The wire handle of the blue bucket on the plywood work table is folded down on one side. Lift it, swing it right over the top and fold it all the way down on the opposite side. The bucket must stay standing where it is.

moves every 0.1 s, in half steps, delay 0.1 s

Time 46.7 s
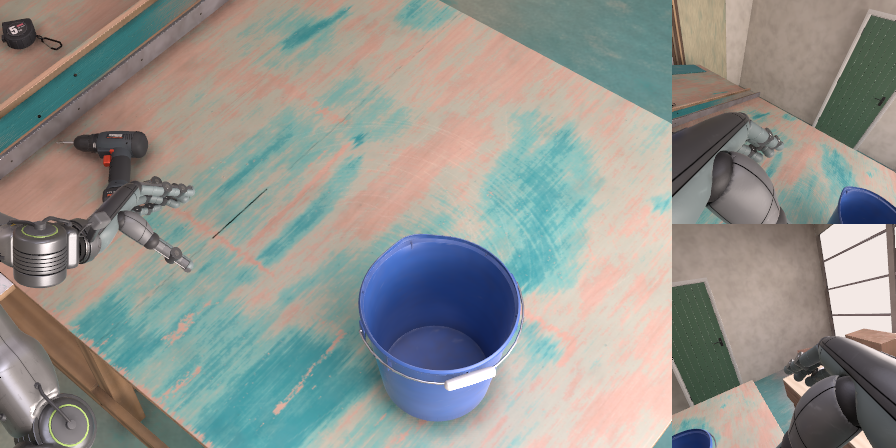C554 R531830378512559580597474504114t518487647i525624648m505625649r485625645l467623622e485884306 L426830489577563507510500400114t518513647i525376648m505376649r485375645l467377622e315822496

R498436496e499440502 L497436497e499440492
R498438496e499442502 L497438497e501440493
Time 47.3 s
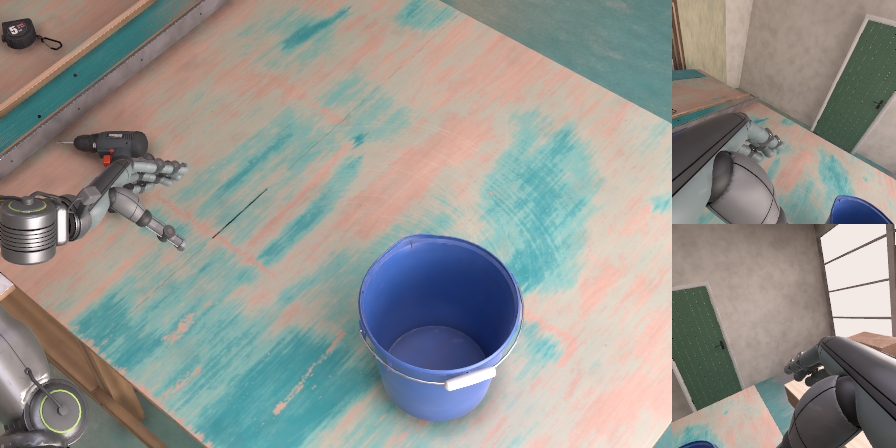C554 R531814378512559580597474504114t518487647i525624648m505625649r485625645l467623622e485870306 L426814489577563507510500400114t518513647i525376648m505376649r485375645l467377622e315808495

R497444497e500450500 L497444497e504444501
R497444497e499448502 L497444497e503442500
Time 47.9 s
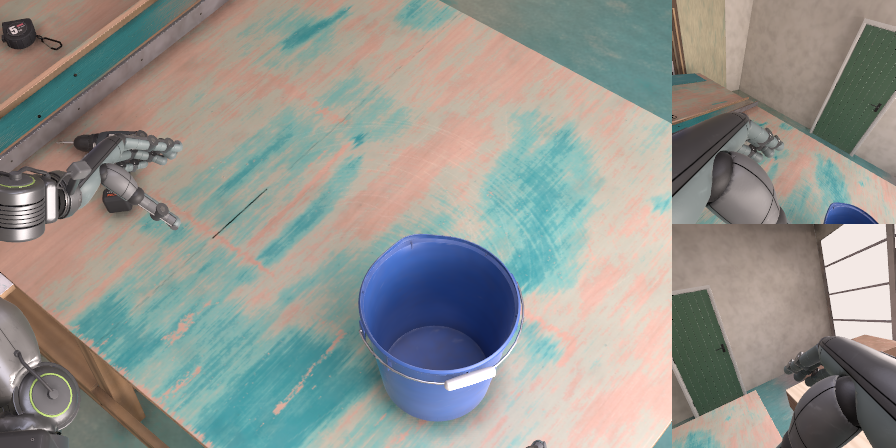C554 R531803378512559580597474504114t518487647i525624648m505625649r485625645l467623622e485858306 L425803489577563507510500400114t518513647i525376648m505376649r485375645l467377622e315795496

hold
hold
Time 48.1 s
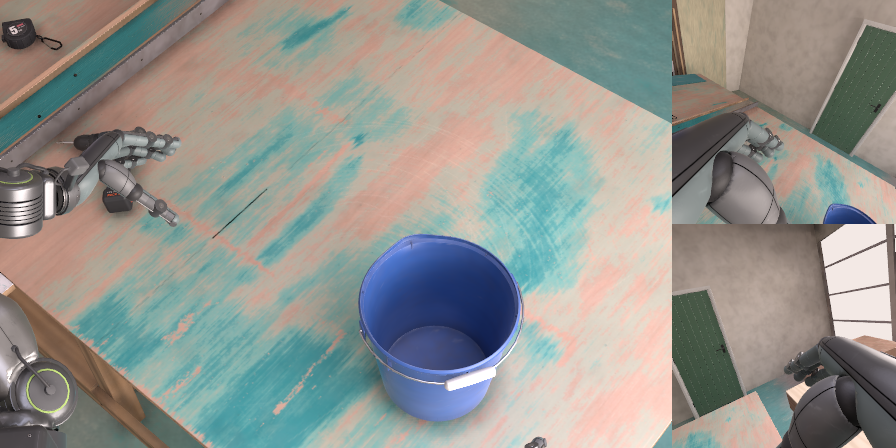C554 R531802378512559580597474504114t518487647i525624648m505625649r485625645l467623622e485858306 L425802489577563507510500400114t518513647i525376648m505376649r485375645l467377622e316795497

L498496496
hold
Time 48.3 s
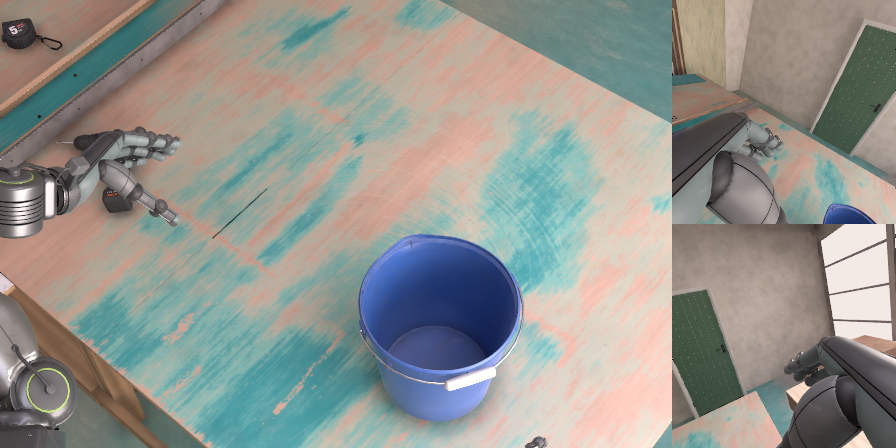C554 R531802378512559580597474504114t518487647i525624648m505625649r485625645l467623622e485858306 L426802489577563507510500400114t518513647i525376648m505376649r485375645l467377622e316795497

hold
L503500497509506502500t500498501i500502501m500502500r500502500l500502501
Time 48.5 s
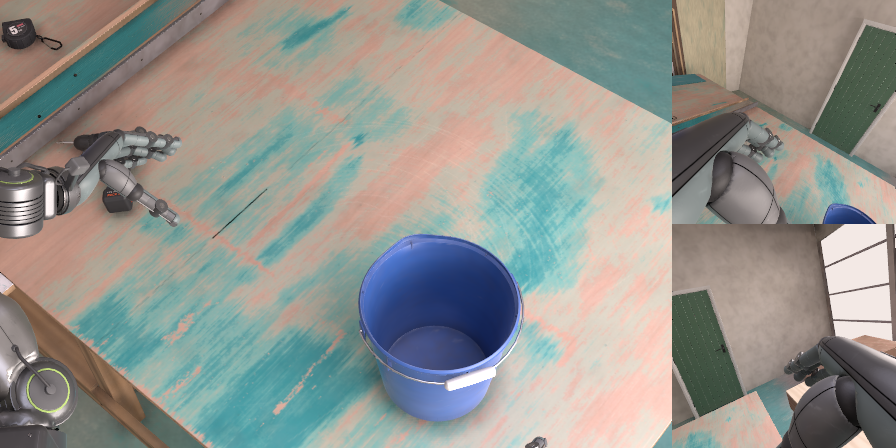C554 R531802378512559580597474504114t518487647i525624648m505625649r485625645l467623622e485857306 L426802489577563507510500400114t518513647i525376648m505376649r485375645l467377622e316795497

L510502498515512504500t500494501i500506501m500506500r500506500l500504502
L517504496523520506500t500491501i500509501m500509500r500509500l500506503
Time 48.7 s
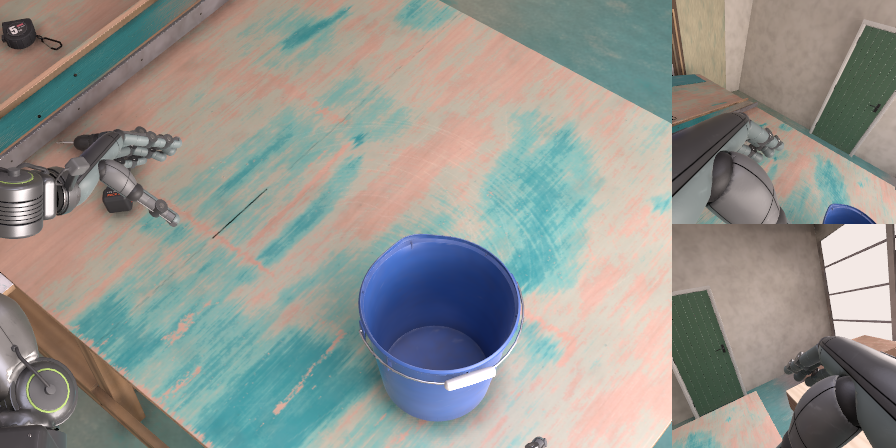C554 R531802378512559580597474504114t518487647i525624648m505625649r485625645l467623622e485857306 L426802489577563507508502400114t518511647i525377649m505376649r485376645l467378623e316795498

L522504495529524509500t500490500i500510500m500511500r500510500l500506503
L525504495534528510500t500490500i500510500m500511500r500511500
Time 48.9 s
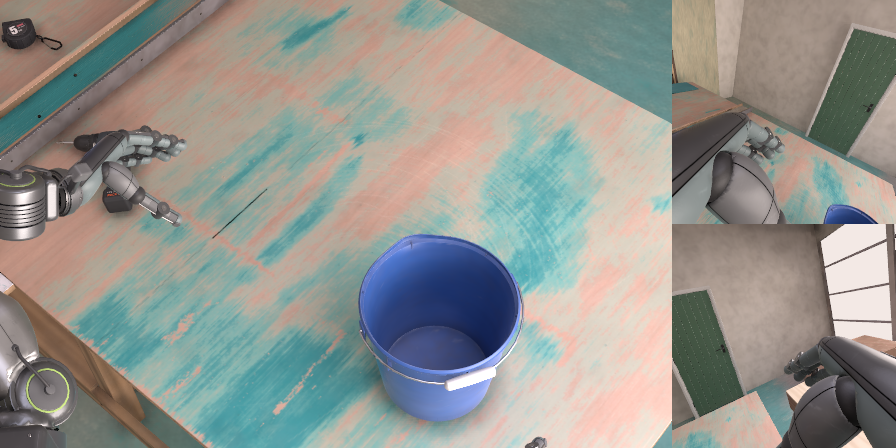C554 R531802378512559580597474504114t518487647i525624648m505625649r485625645l467623622e485857306 L428803488576565507500511401100t518503648i525386650m505384649r485384645l467383625e318796500

L528506492536530509500t500490500i500510500m500511500r500511500l501505502
L530506491536530509500t500489500i500510500m500511500r500511500l501506502
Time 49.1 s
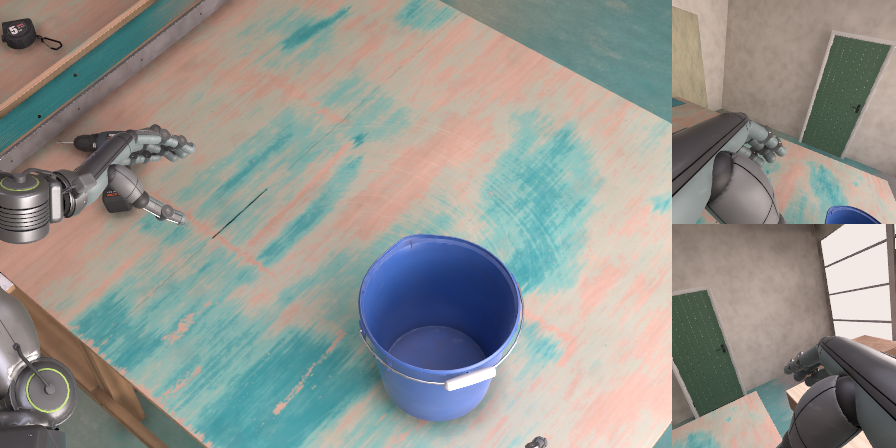C554 R531802378512559580597474504114t518487647i525624648m505625649r485625645l467623622e485857306 L430804488575566508493519402091t518499648i525390650m505390649r485389645l467385626e320798504

L532508490538530508500t500495500i500501500m500501500r500505500l500507503
L535508490538530508500t500482500i500507500m500504500r500504500l500508503
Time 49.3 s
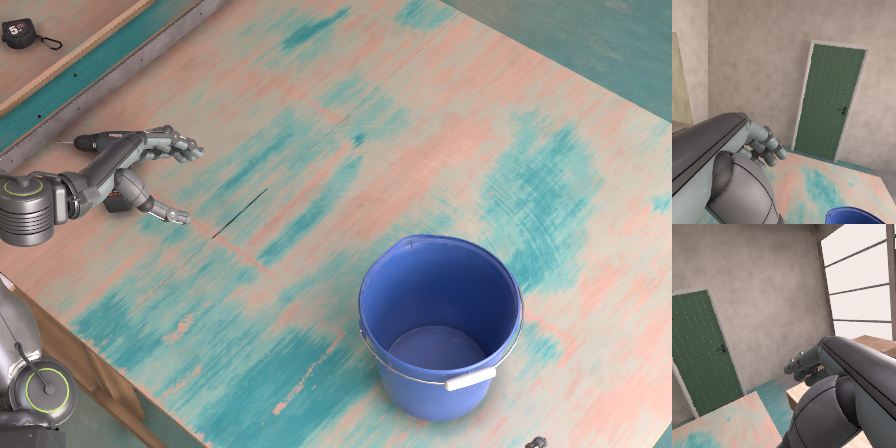C554 R531802378512559580597474504114t518487647i525624648m505625649r485625645l467623622e485857306 L433805488573568508484529406078t518492648i525397650m505396649r485396645l467389628e323800507

L537508489536530509500t500499500i500501500l500508502
L541510488536532509500t500499500i500503500m500505500r500503500
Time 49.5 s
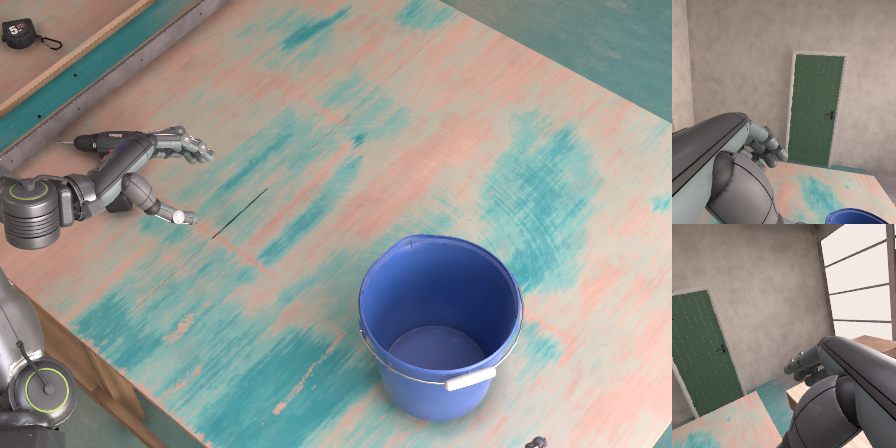C554 R531802378512559580597474504114t518487647i525624648m505625649r485625645l467623622e485857306 L436805487572568509475539411070t518485648i525398650m505396649r485397645l467394630e327803512

L546512486536532509500t500498500i500502500m500502500l500502500
L548516483536532509500t500501500i500502500m500502500
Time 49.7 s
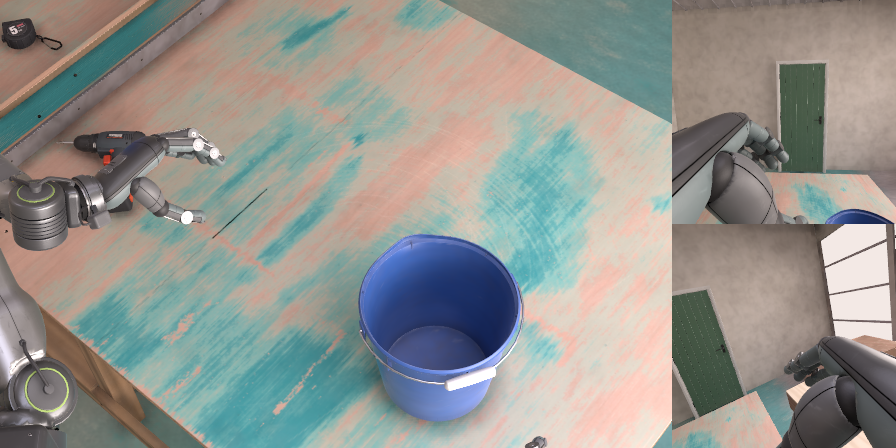C554 R531802378512559580597474504114t518487647i525624648m505625649r485625645l467623622e485857306 L440806487571570510466547419071t518488648i525399650m505399649r485399645l467398630e332806516

L552518481534534510500
L555520478534534510500
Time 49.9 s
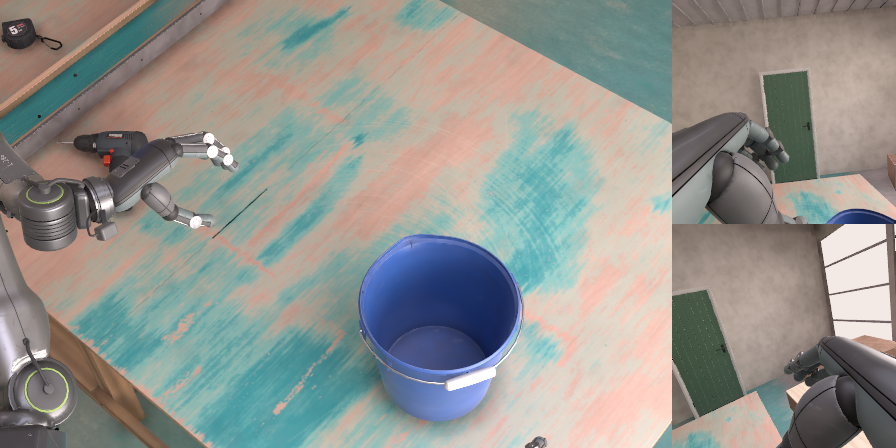C554 R531802378512559580597474504114t518487647i525624648m505625649r485625645l467623622e485857306 L444808486570571511457554428067t518485648i525401650m505400649r485399645l467398630e338809520

L557524475531536510500
L557528472531536510500
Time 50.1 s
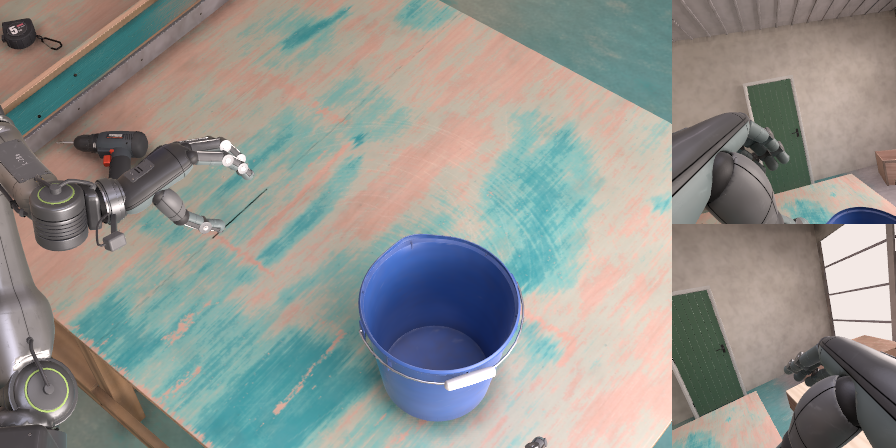C554 R531802378512559580597474504114t518487647i525624648m505625649r485625645l467623622e485857306 L449810484568572511448559438069t518487648i525401650m505400649r485399645l467398630e344812524

L557532469531538510500e619578557
L557534466532538508500e624584554
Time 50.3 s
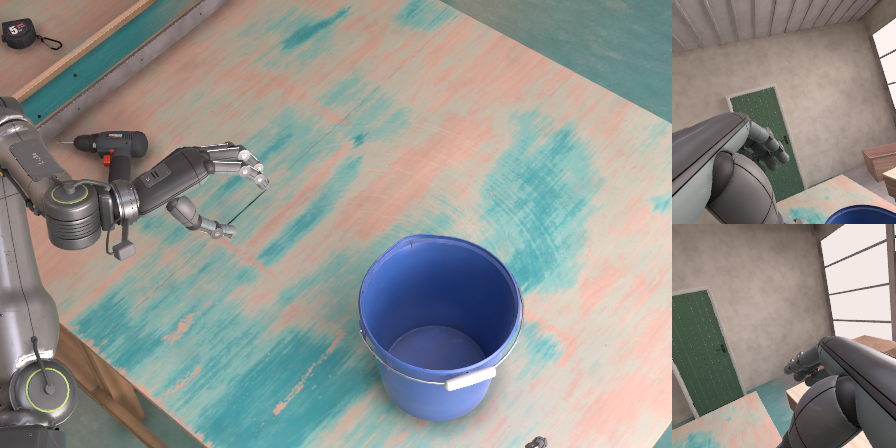C554 R531802378512559580597474504114t518487647i525624648m505625649r485625645l467623622e485857306 L454813482567573510440562449069t518488648i525401650m505400649r485399645l467398630e351817528

L558536465530538507500e597568539
L555538468530538507500e541528516
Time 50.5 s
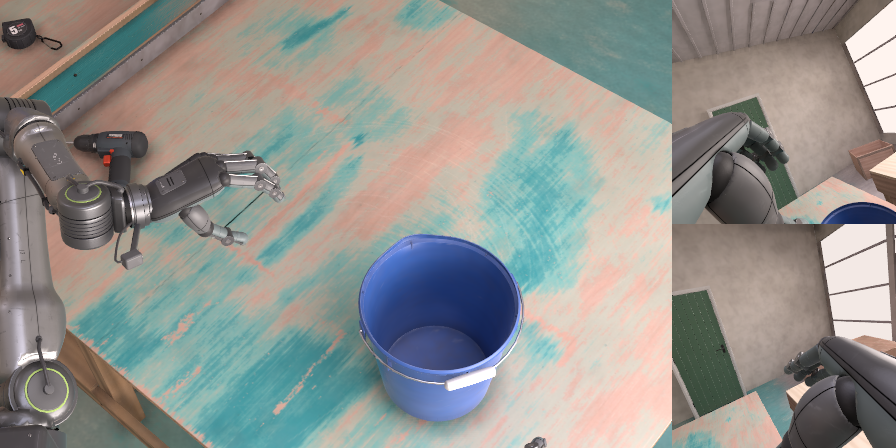C554 R531802378513559580597474504114t518487647i525624648m505625649r485625645l467623622e485857306 L459816479566574509433564462069t518488648i525401650m505400649r485399645l467398630e361824532

L548538467530538507500e515514507
L544538466530538504500e540536515
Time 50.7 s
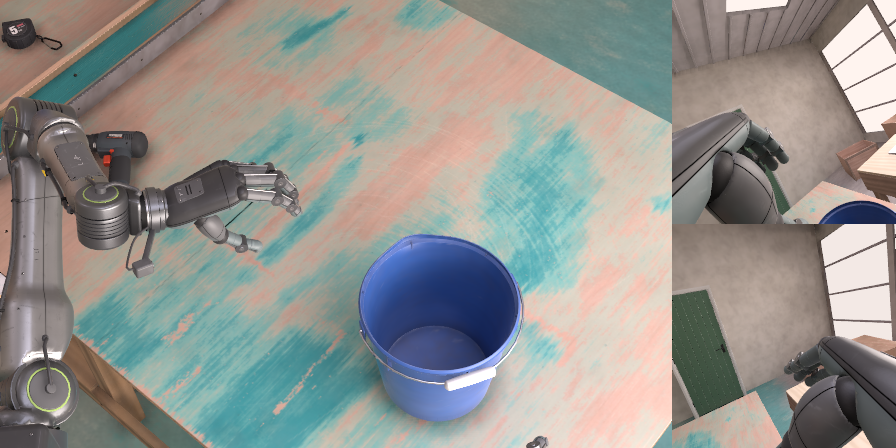C554 R532802378512559580597474504114t518487647i525624648m505625649r485625645l467623622e485857306 L464820477565575509428565476069t518488648i525401650m505400649r485399645l467398630e362825532

L547540466532538503500e575568523
L550544468530538501500
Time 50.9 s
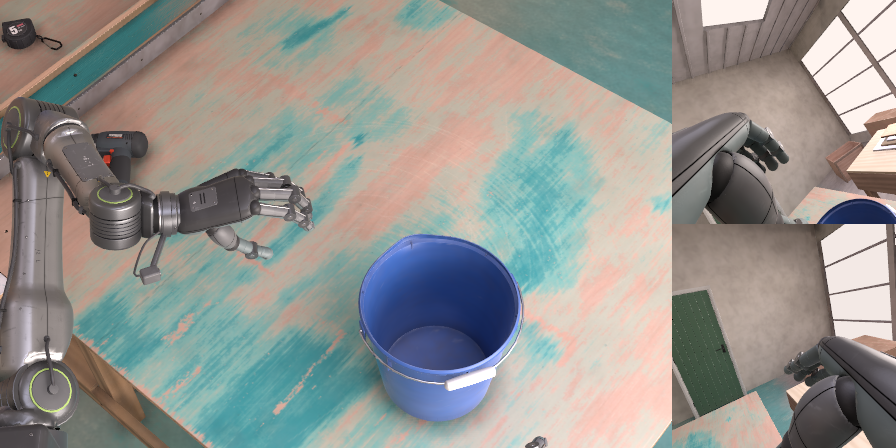C554 R531802378513559580596474504114t518487647i525624648m505625649r485625645l467623622e485857306 L467823474565576509425566490069t518488648i525401650m505400649r485399645l467398630e367829534

L551546470532536503500
L546544470532536503500
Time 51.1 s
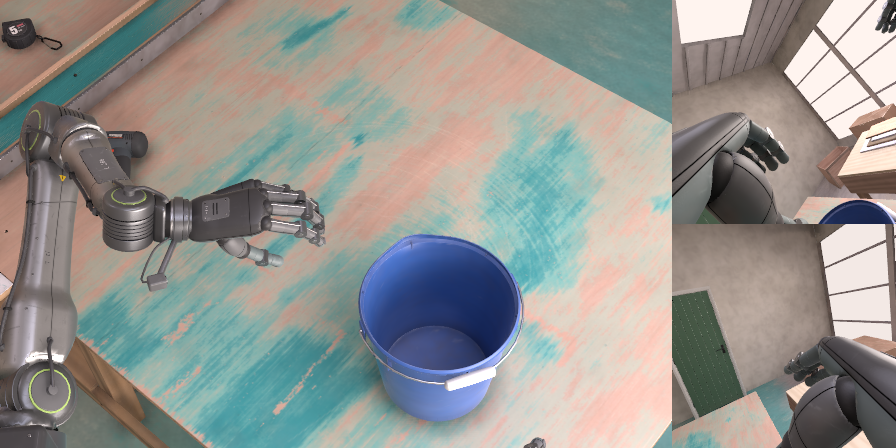C554 R531802378512559580597474504114t518487647i525624648m505625649r485625645l467623622e485857306 L472827472565575509424565504069t518488648i525401650m505400649r485399645l467398630e374835536

R495498496 L541544466533536501500
L538544469533536501500
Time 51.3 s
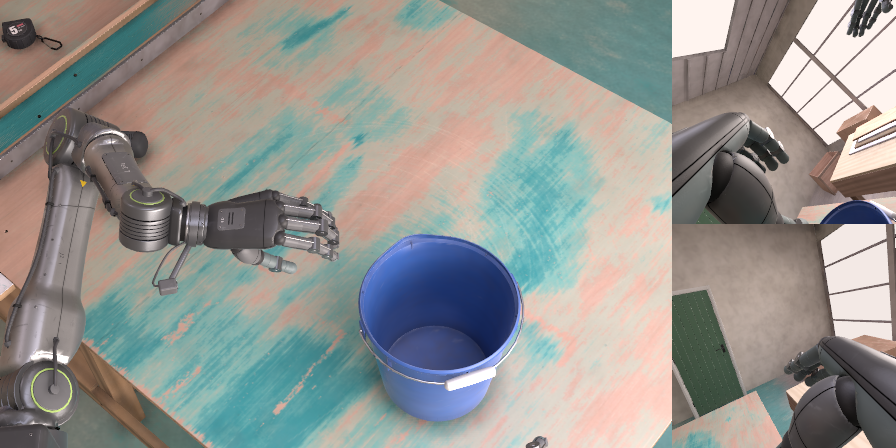C554 R531802378512559580597474504114t518487647i525624648m505625649r485625645l467623622e485857306 L477831469565575509425563518069t518488648i525401650m505400649r485399645l467398630e382843537

L537544471534536500500
L539544475534536500500
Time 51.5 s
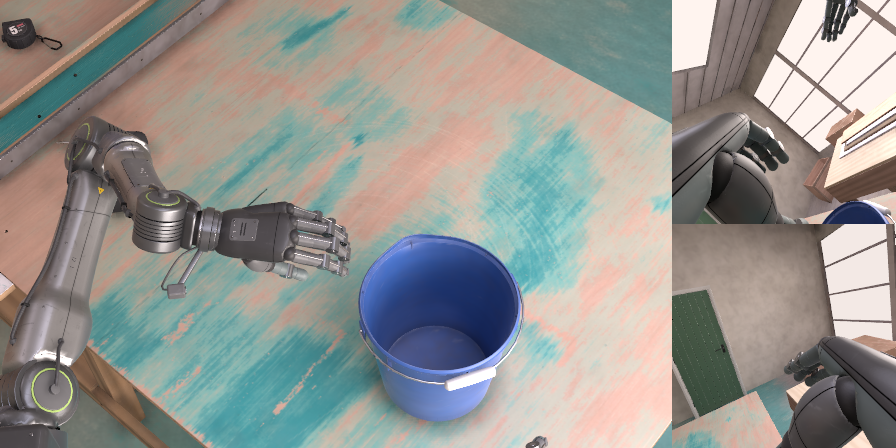C554 R531802378512559580597474504114t518487647i525624648m505625649r485625645l467623622e485857306 L480835467566575509427560532069t518488648i525401650m505400649r485399645l467398630e387849537

L538546477535534498500
L536544478535534498500
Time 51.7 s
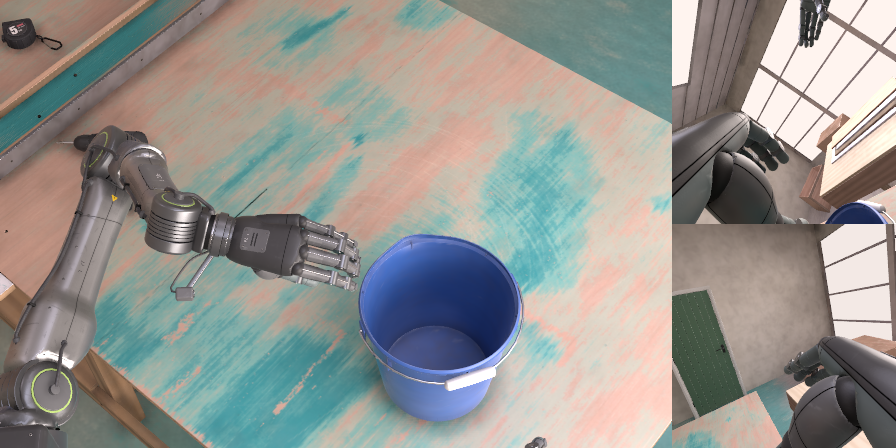C554 R531802378512559580597474504114t518487647i525624648m505625649r485625645l467623622e485857306 L483839465567573510431556546069t518488648i525401650m505400649r485399645l467398630e393856536

L535544480535532498500
L532542480538532498500
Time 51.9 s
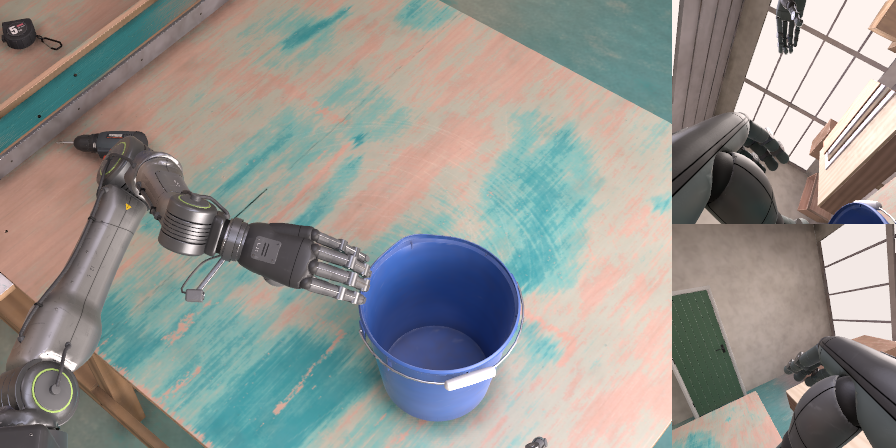C554 R531802378512559580597474504114t518487647i525624648m505625649r485625645l467623622e485857306 L487842463568572511437551558069t518488648i525401650m505400649r485399645l467398630e398862535

L532544480538532498500
L531542481538532498500
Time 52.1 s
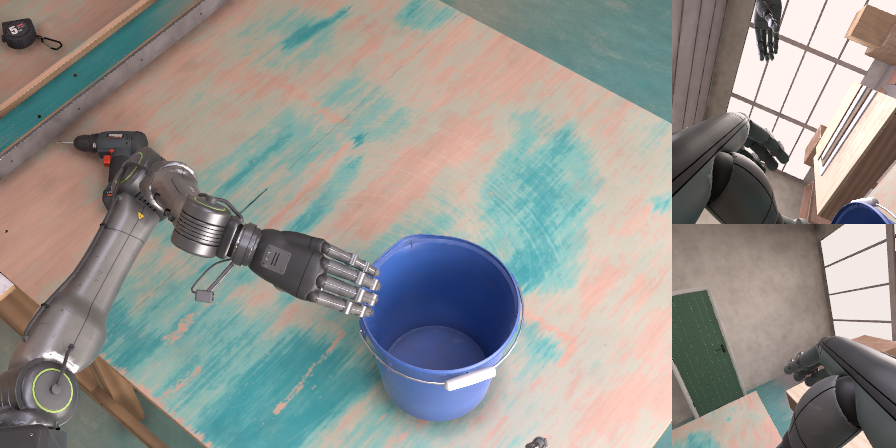C554 R531802378512559580597474504114t518487647i525624648m505625649r485625645l467623622e485857306 L490846462570570512443545569069t518488648i525401650m505400649r485399645l467398630e404868533

L530542483537532499500
L530542483537532499500
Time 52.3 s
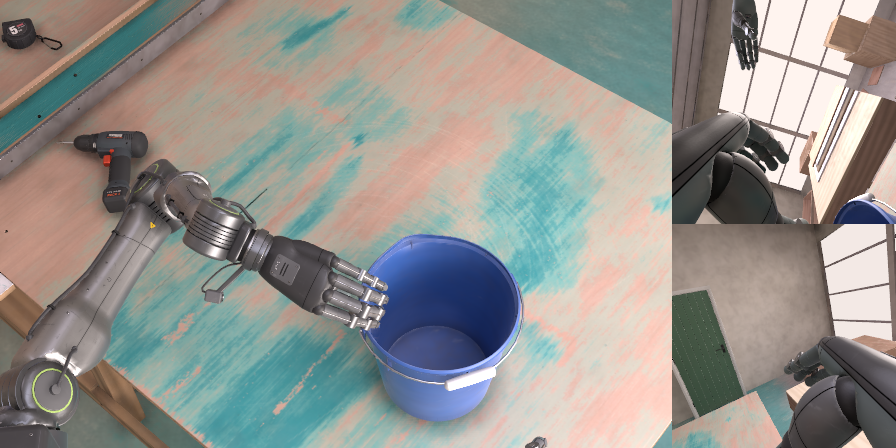C554 R531802378512559580597474504114t518487647i525624648m505625649r485625645l467623622e485857306 L493850461572569514450537578069t518488648i525401650m505400649r485399645l467398630e409874531

L530542483537532499500
L528542482538532498500
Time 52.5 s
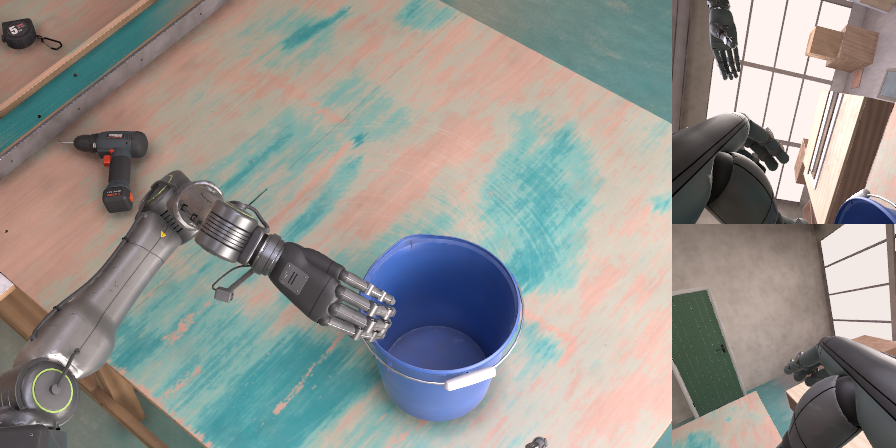C554 R531802378512559580597474504114t518487647i525624648m505625649r485625645l467623622e485857306 L496854460573567514458528586069t518488648i525401650m505400649r485399645l467398630e414878528

L527540483538532498500
L526540485538532498500
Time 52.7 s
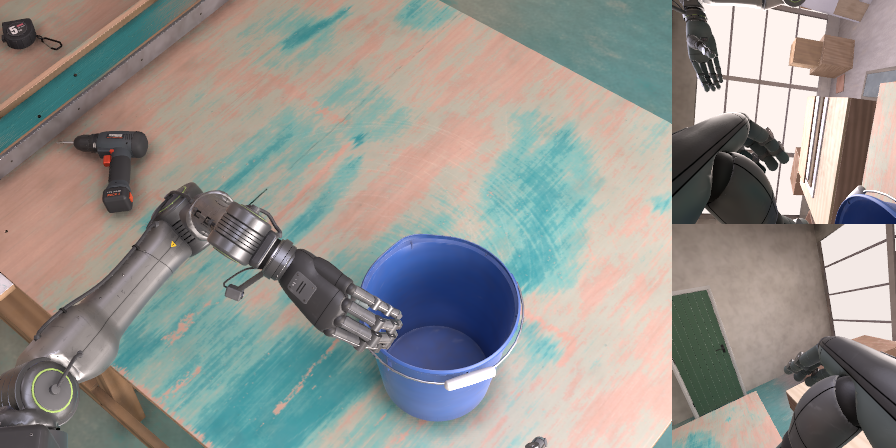C554 R531802378512559580597474504114t518487647i525624648m505625649r485625645l467623622e485857306 L499858458575565514466518592069t518488648i525401650m505400649r485399645l467398630e419883524

L526540485537532499500
L524538486535532498500
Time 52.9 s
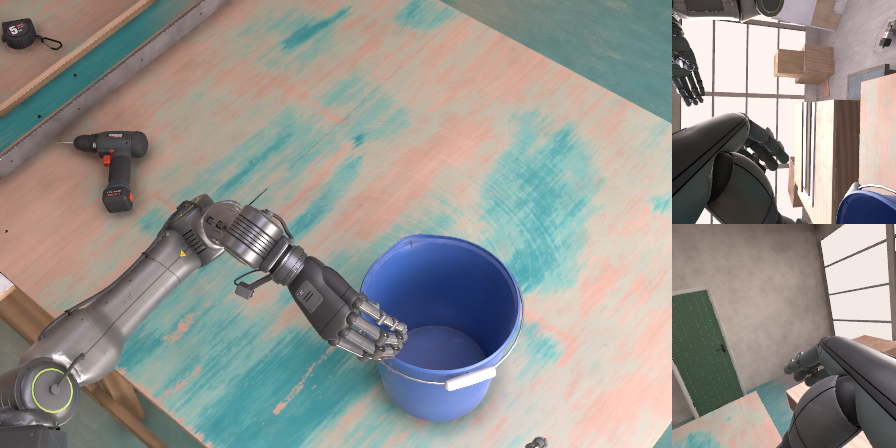C554 R531802378512559580597474504114t518487647i525624648m505625649r485625645l467623622e485857306 L501861457576563514475508597069t518488648i525401650m505400649r485399645l467398630e423887521

L526538488535532498500
L523536488537532497500
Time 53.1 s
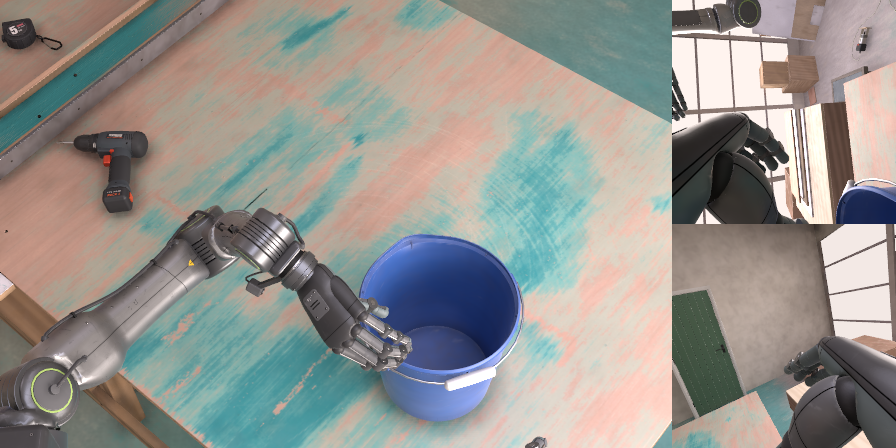C554 R531802378512559580597474504114t518487647i525624648m505625649r485625645l467623622e485857306 L504865456578561514485498599069t518488648i525401650m505400649r485399645l467398630e426890518

L523534488538532498500
L520530488535530498500
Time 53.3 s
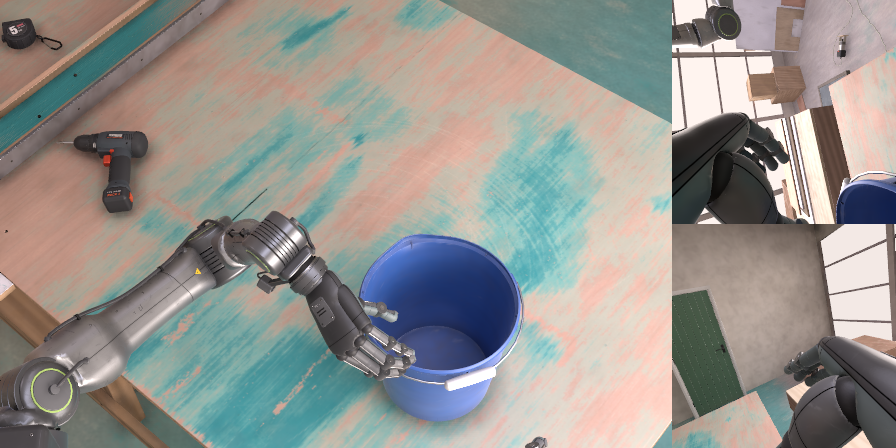C554 R531802378512559580597474504114t518487647i525624648m505625649r485625645l467623622e485857306 L506868456580559512494487599069t518488648i525401650m505400649r485399645l467398630e430893514

L517528488533528498500
L515522489527524499500
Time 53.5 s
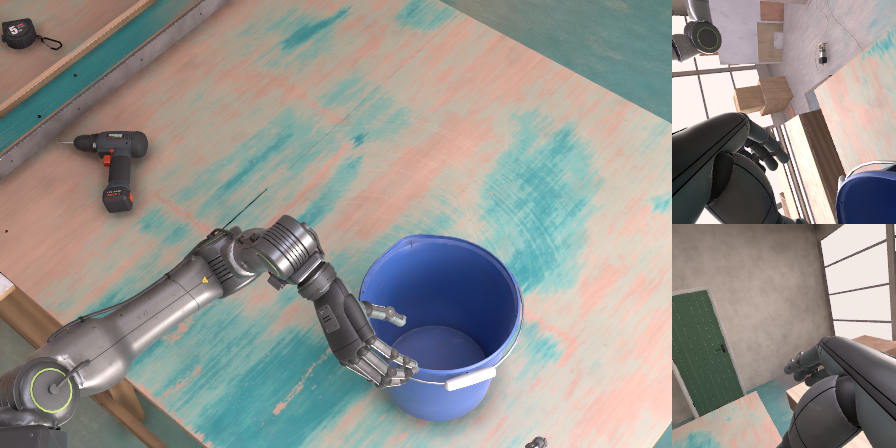C554 R531802378512559580597474504114t518487647i525624648m505625649r485625645l467623622e485857306 L508870455581557511503477597069t518488648i525401650m505400649r485399645l467398630e434895510

L509518489520520498500
L505510491513514500500
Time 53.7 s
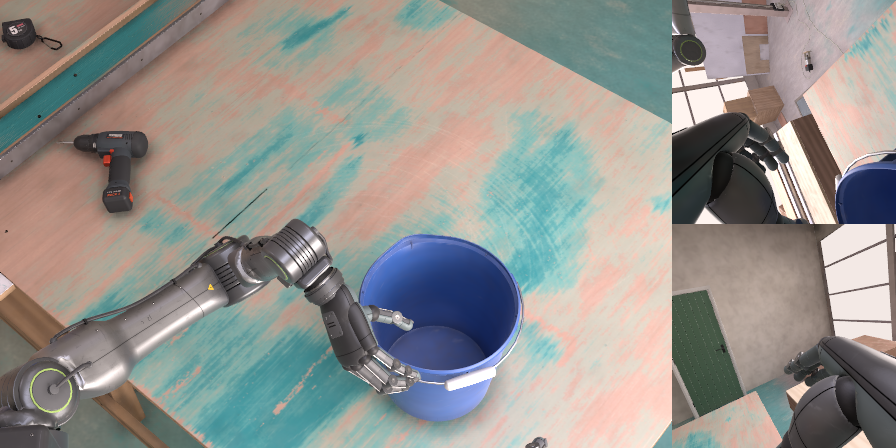C554 R531802378512559580597474504114t518487647i525624648m505625649r485625645l467623622e485857306 L509873454582556510510469595069t518488648i525401650m505400649r485399645l467398630e436896508

L501504496
hold
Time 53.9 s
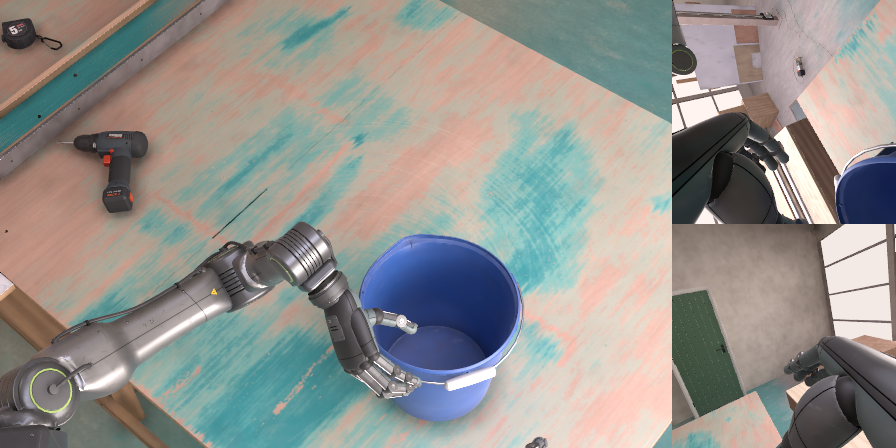C554 R531802378512559580597474504114t518487647i525624648m505625649r485625645l467623622e485857306 L510874453583556508513466593069t518488648i525401650m505400649r485399645l467398630e437897507

L497498497500500500500
hold
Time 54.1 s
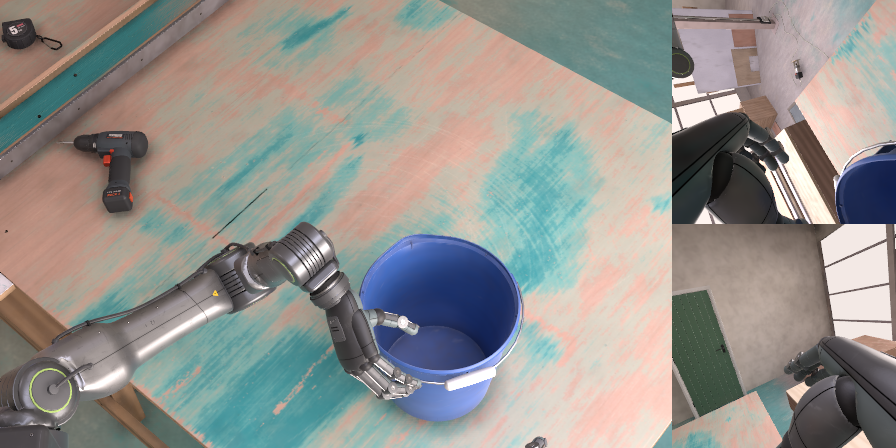C554 R531802378512559580597474504114t518487647i525624648m505625649r485625645l467623622e485857306 L510874453583556508514466593069t518488648i525401650m505400649r485399645l467398630e437897507

hold
L522532502506498505500t500497500i500503500m500504500r500503500l500502500
L543568507512496510500t500494500i500506500m500507500r500507500l500506500
L560600509518496515500t500491500i500509500m500510500r500510500l500509500
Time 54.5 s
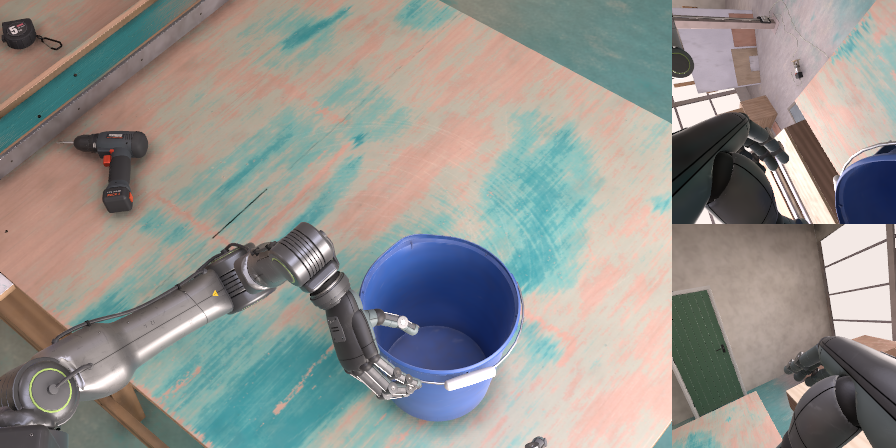C554 R531802378512559580597474504114t518487647i525624648m505625649r485625645l467623622e485857306 L512876454582557509514465592066t518487648i525402650m505402649r485401645l467399630e439900503

L564610511518496515500t500491500i500505500m500505500r500505500l500509500
R498498496 L561614514518494515500t500497500i500505500m500505500r500505500l500503500
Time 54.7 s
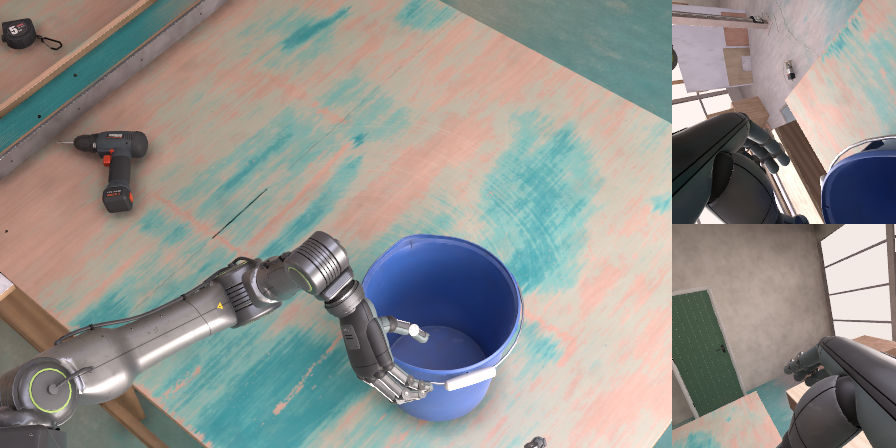C554 R531802378512559580597474504114t518487647i525624648m505625649r485625645l467623622e485857306 L517885455579560513515460591055t518481648i525408650m505409649r485407645l467405630e441906497

L558612517516494516500t500497500i500504500m500503500r500504500l500503500
L558590527514494514500t500498499i500504499m500502499
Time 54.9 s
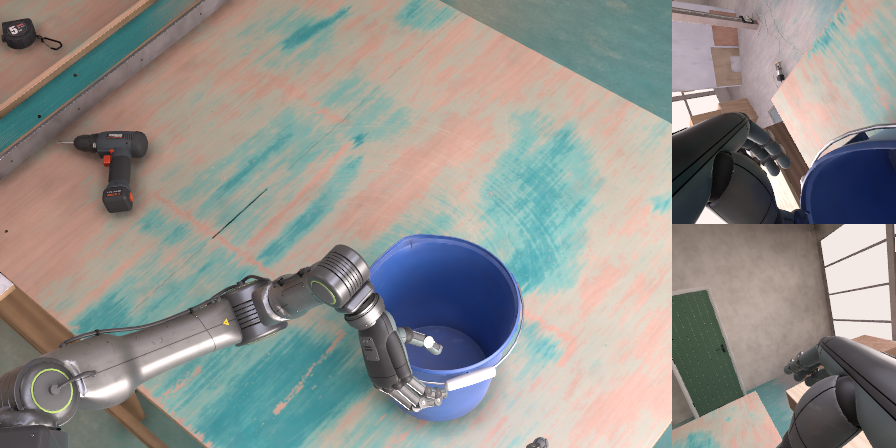C554 R531802378512559580597474504114t518487647i525624648m505625649r485625645l467623622e485857306 L524898457575563518515456589049t518478648i525411650m505411649r485410645l467408630e442911491

L557560532512494510500t501487498i500508499m500504499
L544526526t500500499i500501500m499500500
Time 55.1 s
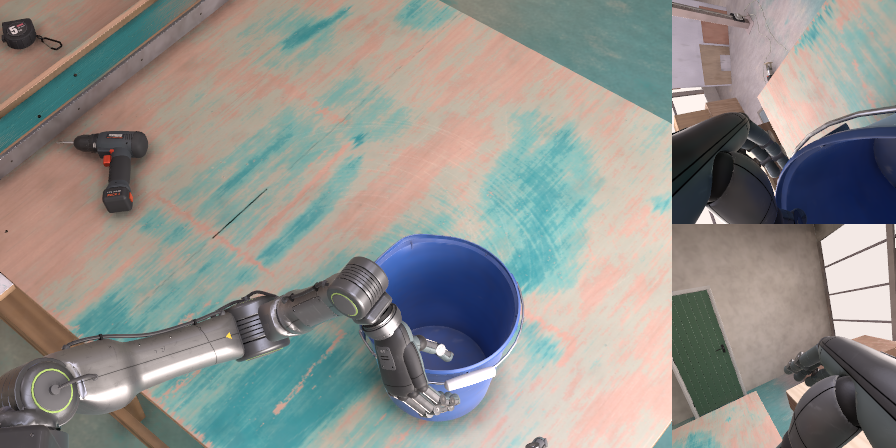C554 R531802378512559580597474504114t518487647i525624648m505625649r485625645l467623622e485857306 L528903459573565521516454588046t518476648i525413649m505412649r485412645l467409630e444913488

R497498497 L527500512t500502500i500499500m500500501
L510476500500500497500i500497500
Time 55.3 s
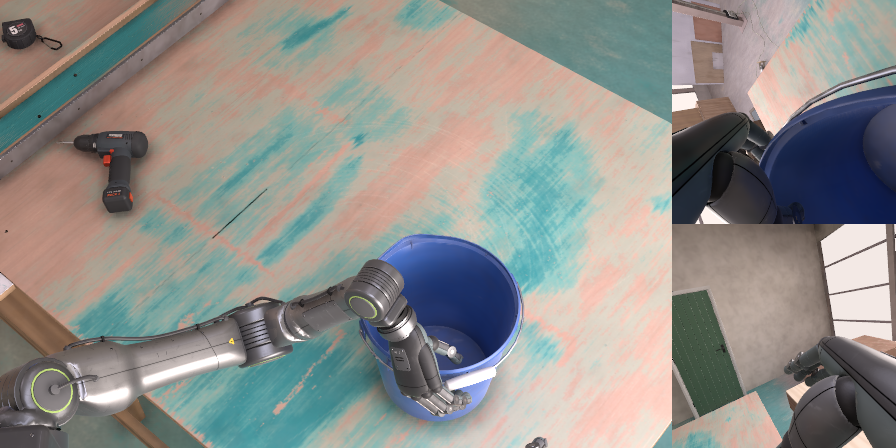C554 R531802378512559580597474504114t518487647i525624648m505625649r485625645l467623622e485857306 L532906462572566523516453587040t519472647i525414649m505413649r485412645l467409630e445913486

L501460493497502495500i500498500
L496442492491504492500
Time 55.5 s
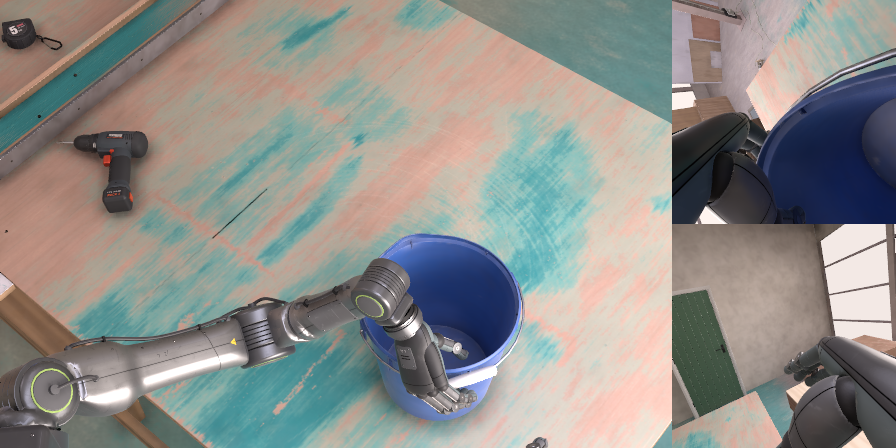C554 R531802378512559580597474504114t518487647i525624648m505625649r485625645l467623622e485857306 L532904462572565523515453587046t518476647i525412649m505412649r485412645l467409630e446911487

L495430491486506491500
L494422498483506496500i500501500
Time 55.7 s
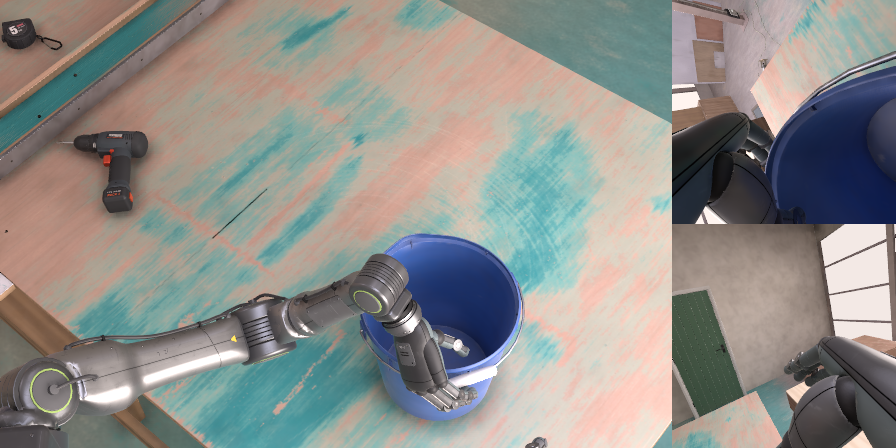C554 R531802378512559580597474504114t518487647i525624648m505625649r485625645l467623622e485857306 L532899461574564520516455588047t518476647i525412649m505412650r485412645l467409630e446908489

L492418506480504499500
L492412519475504505500
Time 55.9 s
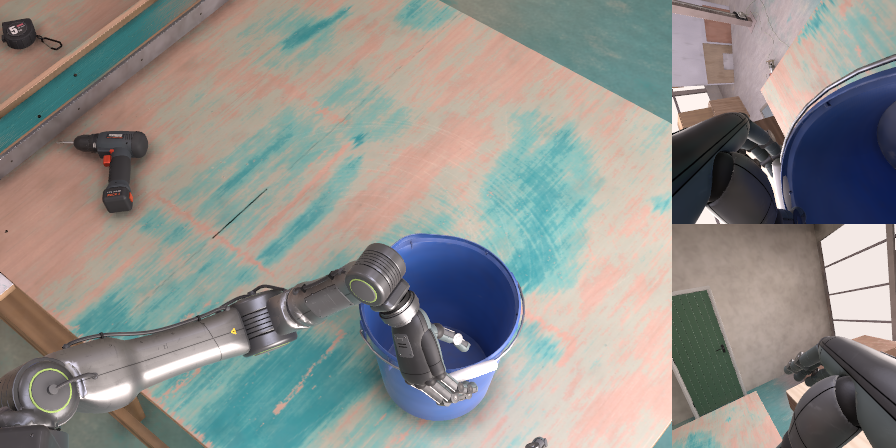C554 R531802378512559580597474504114t518487647i525624648m505625649r485625645l467623622e485857306 L532893460575564516517459590046t518476648i525412649m505412649r485412645l467409630e447903492

L492408532471502510500
L494404547469500516500i500501500
